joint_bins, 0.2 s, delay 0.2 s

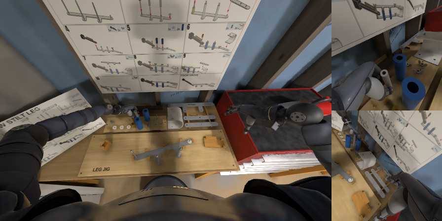R joints -28 58 31 127 75 -68 -6, 385 -359 249, -1 9 -100, 91 42 3, 96, tips 15 -12 123, 21 106 124, 4 106 125, -13 107 122, -28 104 102. L joints 57 44 -90 70 117 -23 -21, 576 183 51, -16 -39 -91, -90 43 -3, 5, tips 15 -31 124, 16 -58 125, 7 -44 73, -10 -40 64, -22 -39 58. Torso joints 850. Base. Camera 124 -3 720, 59 -3 -80, -4 -100 0

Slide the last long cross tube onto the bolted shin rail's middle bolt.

128 128 128 128 128 128 128 255 128 128 128 128 128 128 128 128 128 128 128 128 128 128 128 141 137 125 143 121 119 140 0 128 128 128 128 128 128 128 128 127 128 128 127 128 128 127 128 128 128 128
